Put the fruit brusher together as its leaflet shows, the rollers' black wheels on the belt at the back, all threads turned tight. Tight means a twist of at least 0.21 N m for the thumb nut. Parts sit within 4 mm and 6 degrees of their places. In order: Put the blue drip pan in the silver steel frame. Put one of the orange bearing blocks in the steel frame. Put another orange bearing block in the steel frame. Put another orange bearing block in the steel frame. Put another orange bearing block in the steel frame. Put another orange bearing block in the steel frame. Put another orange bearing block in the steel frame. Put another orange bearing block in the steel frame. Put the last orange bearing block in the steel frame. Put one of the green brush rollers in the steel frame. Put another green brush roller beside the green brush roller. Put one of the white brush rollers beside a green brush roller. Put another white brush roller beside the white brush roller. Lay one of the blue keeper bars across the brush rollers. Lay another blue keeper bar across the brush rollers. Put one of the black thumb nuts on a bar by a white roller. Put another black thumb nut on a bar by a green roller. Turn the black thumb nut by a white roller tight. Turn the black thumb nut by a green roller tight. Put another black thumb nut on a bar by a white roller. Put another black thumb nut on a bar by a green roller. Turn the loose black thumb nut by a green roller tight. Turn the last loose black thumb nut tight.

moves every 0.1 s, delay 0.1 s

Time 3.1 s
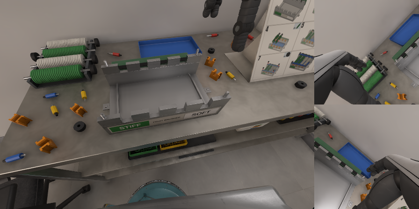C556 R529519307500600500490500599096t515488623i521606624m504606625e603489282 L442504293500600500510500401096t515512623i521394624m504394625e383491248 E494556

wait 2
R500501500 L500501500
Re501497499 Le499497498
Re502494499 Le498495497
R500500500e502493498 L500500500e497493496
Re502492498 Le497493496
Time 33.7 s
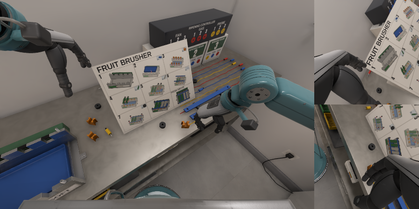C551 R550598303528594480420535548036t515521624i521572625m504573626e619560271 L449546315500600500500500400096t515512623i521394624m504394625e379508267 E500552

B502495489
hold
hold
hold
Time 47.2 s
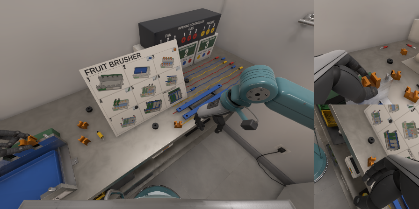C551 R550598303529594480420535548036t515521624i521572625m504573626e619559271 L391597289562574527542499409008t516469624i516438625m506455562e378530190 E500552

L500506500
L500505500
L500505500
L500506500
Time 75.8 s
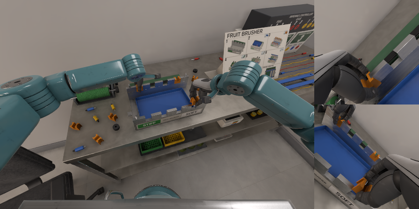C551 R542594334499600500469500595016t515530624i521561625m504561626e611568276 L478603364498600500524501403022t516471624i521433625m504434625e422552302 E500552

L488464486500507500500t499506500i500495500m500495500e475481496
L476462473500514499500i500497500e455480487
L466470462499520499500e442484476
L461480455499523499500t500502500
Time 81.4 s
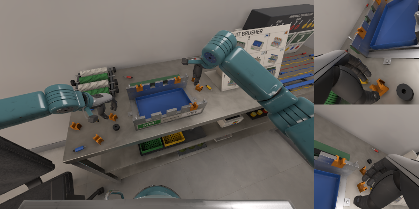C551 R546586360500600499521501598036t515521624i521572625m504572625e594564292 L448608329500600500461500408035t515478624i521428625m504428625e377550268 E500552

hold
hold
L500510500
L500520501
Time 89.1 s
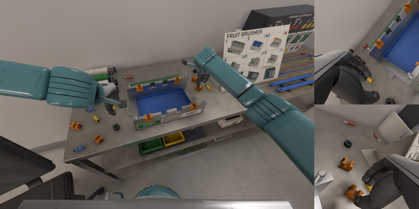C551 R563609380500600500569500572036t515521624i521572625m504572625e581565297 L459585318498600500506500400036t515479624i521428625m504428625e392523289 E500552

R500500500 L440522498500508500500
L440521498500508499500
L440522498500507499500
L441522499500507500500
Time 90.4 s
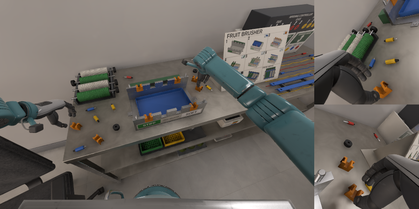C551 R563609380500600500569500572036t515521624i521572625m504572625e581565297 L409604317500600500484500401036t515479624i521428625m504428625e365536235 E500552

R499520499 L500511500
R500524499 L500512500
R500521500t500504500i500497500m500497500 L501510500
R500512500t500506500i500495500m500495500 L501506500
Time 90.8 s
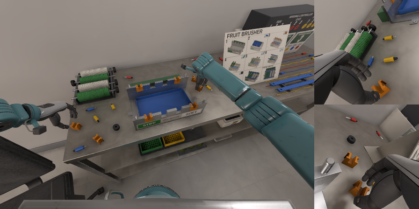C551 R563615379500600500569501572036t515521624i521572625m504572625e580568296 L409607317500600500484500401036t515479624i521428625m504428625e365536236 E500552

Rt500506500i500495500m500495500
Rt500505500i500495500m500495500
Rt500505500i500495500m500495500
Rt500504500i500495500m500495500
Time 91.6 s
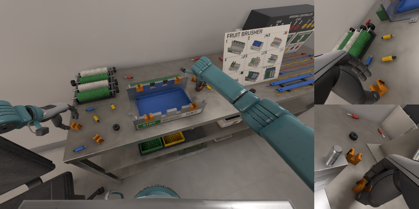C551 R563618379500600500569500572018t515529625i521563626m504562626e579569295 L409609317500600500484500401036t515479624i521428625m504428625e365536237 E500552

Rt502519494i499489497m500494498
Ri499488496m500493498
Rt501517494
hold
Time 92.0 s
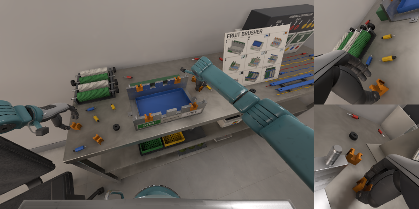C551 R563618379500600500569500572016t516532624i521563625m504563625e579569295 L409609317500600500484500401036t515479624i521428625m504428625e365536237 E500552

hold
hold
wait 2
R500498500
R499487500
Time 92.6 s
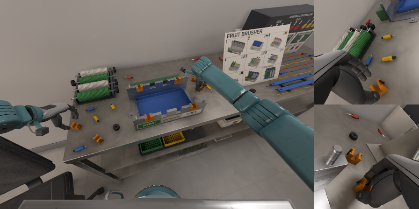C551 R563618379500600500569500572016t515531624i520563625m504562625e579569295 L409609317500600500484500401036t515479624i521428625m504428625e365536237 E500552

R498473498500498500500
R493461490500494500500
R487455480500489500500
R477463468500481500500e526498492
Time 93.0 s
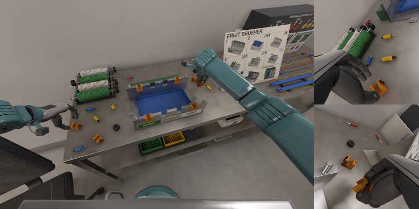C551 R561606376500600500564500576016t515531624i520563625m504562625e582567295 L409609317500600500484500401036t515479624i521428625m504428625e365536237 E500552

R469476458500475500500e527503487
R465485452499472500500e523506486
R464487451499471500500e518505488
R464488451499471500500
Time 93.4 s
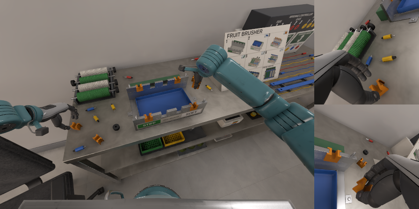C551 R548595359500600501533499595016t515531624i520563625m504562625e593567290 L409608317500600500484500401036t515479624i521428625m504428625e365536237 E500552

R464488451499471500500
R465488452499471500500
R467489455499473500500
R474492464499478500500
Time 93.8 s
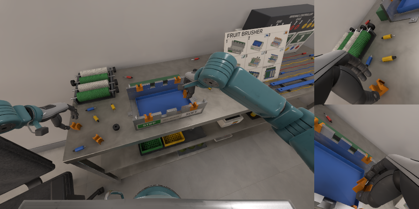C551 R533589338500600501491499600016t515531624i520563625m504562625e598569287 L409608317500600500484500401036t515479624i521428625m504428625e365536237 E500552

R481495474499484500500
R490497486
R496499496499497501500t500517494
hold
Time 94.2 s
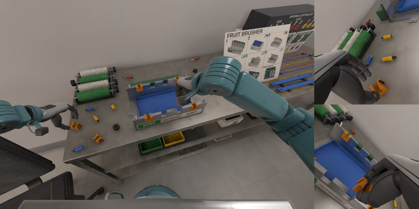C551 R526587329500600501472499596016t515531624i520563625m504562625e597569287 L409608317500600500484500401036t515479624i521428625m504428625e365536237 E500552

hold
R511494501 L499510501500501500500
R523488503500499500500 L499521501
R535483504e530483487 L500524501
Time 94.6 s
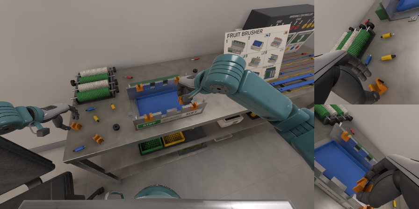C551 R529585329500600500471500596016t515531624i520562625m504562625e599568286 L409611317500600500483500401036t515479624i521428625m504428625e366536237 E500552

R541480504500498500500e534481483 L500521500t500496500i500501500m500502500
R536481504 L500512500t500494500i500504500m500504500
R526487503501499500500
R514493502 Lt500495500i500504500m500504500
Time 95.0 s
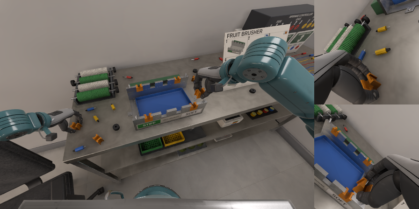C551 R544578331499600501469499595016t514531624i520562625m504562625e611562280 L409619317500600500483500401029t515474624i521430625m505430625e366537241 E500552

Lt500496500i500504500m500504500
Lt500496500m500504500
L500500500t500496500i500504500m500504500
Lt500496500i500504500m500504500
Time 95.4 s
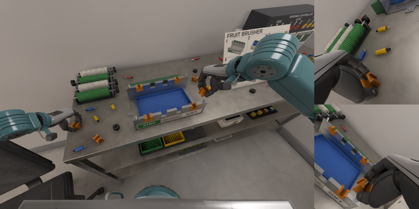C551 R546577331500600501469499595016t514531624i520562625m504562625e614560278 L409618317500600500483500401021t516470624i521434625m505434625e366537241 E500552

Lt499500500i500499500m500499500
Lt500493498i500503499m500501499
L500498500t501486496i499507498m500503499
L501486501t502482494i499511497m500506498
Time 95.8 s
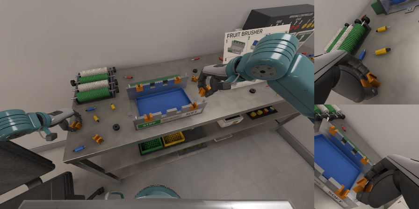C551 R546577331500600501469499595016t514531624i520562625m504562625e614560278 L409618317500600500483500401018t515468624i521435625m505435625e366537241 E500552

L504471503
L514460508500498500500i500512496m500507497
L526455515500496500500
L539464524500494500500m500507498e507489543
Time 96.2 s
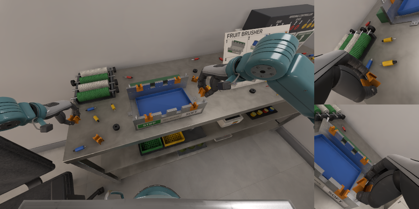C551 R546577331500600501469499595016t514531624i520562625m504562625e614560278 L413605320500600500485500401016t516467624i521436625m504436625e366536240 E500552

L548477530500493500500i499511497e515485561
L552483533500492500500e525484569
L554486532500492500500
L554487532500492500500
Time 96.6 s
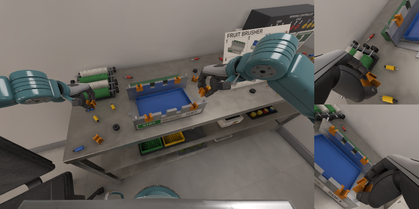C551 R546577331500600501469499595016t514531624i520562625m504562625e614560278 L434595332500600500496500400016t516467624i521436625m504436625e372530263 E500552

L554487532500492500500
L555487533500492500500e550490552
L555487533501492500500e553490545
L554486532501492500500e556491538
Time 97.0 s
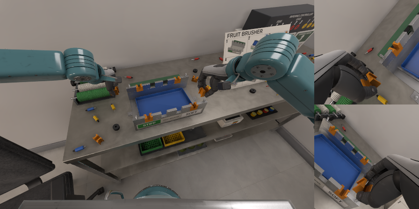C551 R546577331500600501469499595016t514531624i520562625m504562625e614560278 L457589346500600499509499400016t516467624i521436625m504436625e391526288 E500552

L554487532501492500500e559493532
L554487532501492500500
L554490532500492500500
L549505529500493499500
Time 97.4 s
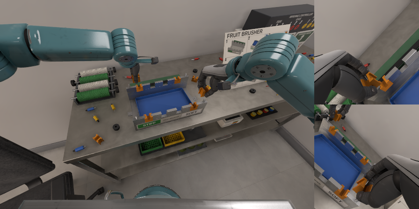C551 R546577331500600501469499595016t514531624i520562625m504562625e614560278 L480583360500600499521500402016t516467624i521436625m504436625e417523302 E500552

L542520525501494499500
L525528516
L510528507e517515502
L501518502501500500500
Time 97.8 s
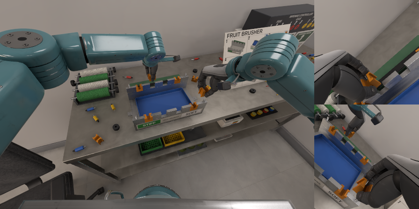C551 R546577331500600501469499595016t514531624i520562625m504562625e613560278 L495592369500600499528499404016t516467624i521436625m504436625e440530307 E500552

L500506500
Lt500484494
hold
L499501500
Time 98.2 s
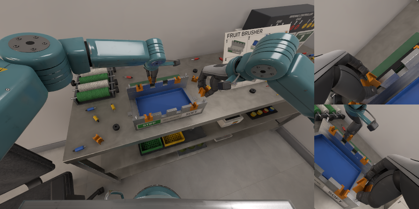C551 R546577331500600501469499595016t514531624i520562625m504562625e614560278 L496594369500600500528500404016t515467624i521436625m504436625e441531307 E500552

L499501499501501501500
L500501499502503501500
L500501499502503501500
L499502499501503501500
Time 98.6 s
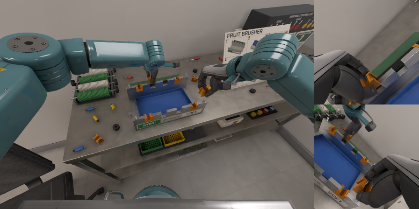C551 R546577331500600501469499595016t514531624i520562625m504562625e614560278 L495595369499600502526502403016t515467624i521436625m504436625e440531307 E500552

L499503499501502501500
L500505500
L500506500
L500506500
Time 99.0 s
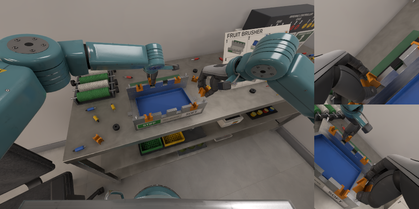C551 R546577331500600501469499595016t514531624i520562625m504562625e614560278 L495597369498600503524503403016t515467624i521436625m504436625e440532307 E500552

L499506500
L499505500
L500505500
L500506500
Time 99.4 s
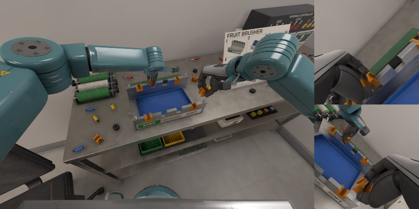C551 R546577331500600501469499595016t514531624i520562625m504562625e614560278 L495599369498600503524503403016t515467624i521436625m504436625e440534307 E500552

L500506500
L500506500
L500506500
L499506500
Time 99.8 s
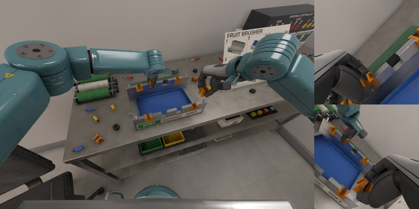C551 R546577331500600501469499595016t514531624i520562625m504562625e614560278 L495602369498600503524503403016t515467624i521436625m504436625e440535307 E500552

L499505500
Rt501516495m501493496 L500505500
hold
hold
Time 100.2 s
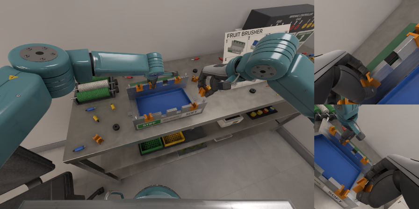C551 R546577331500600501469499595016t515531624i520562625m504562625e614560278 L495604369498600503524503403016t515468624i521436625m504436625e441537307 E500552

hold
Lt501492498i500506499m500503499
Lt501500500i500501500m500501500
Lt500501500i500499500m500499500
L500502500t500501500i500498500m500498500
Lt500501500i500498500m500497500
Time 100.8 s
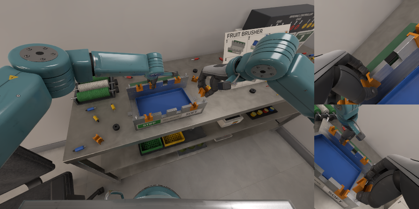C551 R546577331500600501469499595016t515531624i520562625m504562624e614560278 L495604369498600503524503403019t515470624i521435625m504435625e441537307 E500552

Lt500502500i500497500m500497500
L500500500t500504500i500495500m500497500
hold
Lt500502500i500496500
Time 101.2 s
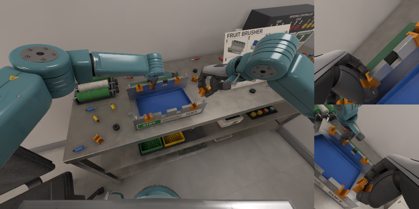C551 R546577331500600501469499595016t515531624i520562625m504562624e614560278 L495604369498600503524503403026t515472624i521432625m504432625e441537307 E500552

hold
L500493500i499500500
L499480500t500501500i500502500e496486500
R497495499 L491469495500502500500t500505500i500499500m500497500e485478500
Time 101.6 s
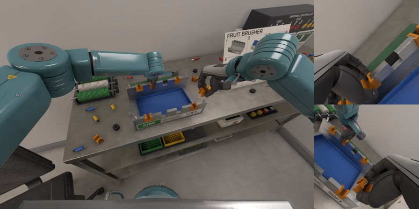C551 R546577331500600501469499595016t515531624i520562625m504562624e614560278 L495602369498600503524503403028t515474624i520429625m504431625e440536307 E500552

R490485499 L478464486499506500500i501498500e463473496
R476490498 L465469478499510499500m500497500
R460509496t502517495m500494498 L455480472499512500500
R456528495 L450488468499514500500
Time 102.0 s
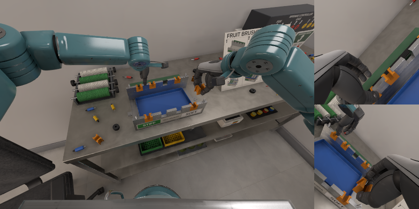C551 R539574330500600501469498595016t515531624i520562625m504562624e609560283 L484588362499600503514503401035t515478624i521428625m504428625e426526305 E500552

R464542496 L449490467499515500500e433490469
R477544497 L449491466498514500500e437493463
R490537498 L449491466498514500500e440496456
R498524499 L448493467498515500500e444501450
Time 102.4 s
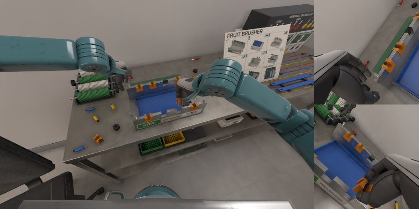C551 R526591329500600501469499595016t515531624i520562625m504562625e599569286 L462584348500600502493502400036t515478624i521428625m504428625e398522293 E500552

R500510499 L448494467498515500500e451504446
L453507469498513500500e460510448
L462525475499510500500
L475535484499507500500
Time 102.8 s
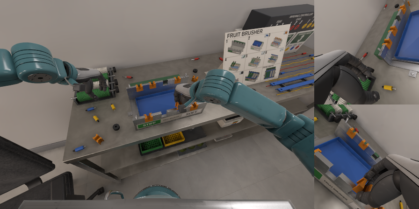C551 R526595329500600501469499595016t515531624i520562625m504562625e600572284 L441585335500600501473501404036t515478624i521428625m504428625e377524271 E500552

L487533493
L496523498
L499511499500500500500
hold
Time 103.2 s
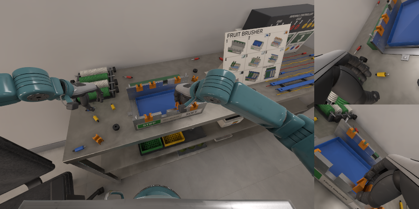C551 R526595329500600501469499595016t515531624i520562625m504562625e599572283 L436596331500600500468500405036t515478624i521428625m504428625e373530264 E500552

L500500500
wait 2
R500501500
R500501501498501501500
R500502502497502502500
